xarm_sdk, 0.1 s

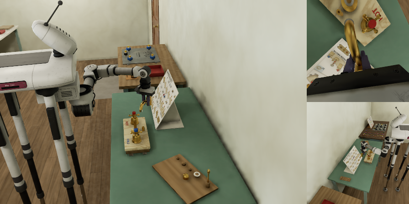R 630 189 169, 0 1 -100, -81 59 0, 19. Base. Camera 356 -1383 1027, 18 86 -47, 98 -22 -3
arm.set_servo_cartesian([630.2, 188.7, 169.2, 179.8, 0.5, -126.2])
arm.set_gripper_position(148)
base.move(0.0, 0.0, 0.0)

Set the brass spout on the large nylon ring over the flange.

arm.set_servo_cartesian([630.1, 189.6, 169.8, 179.9, 0.4, -126.2])
arm.set_gripper_position(67)
base.move(-6.6, -24.3, -2.6)
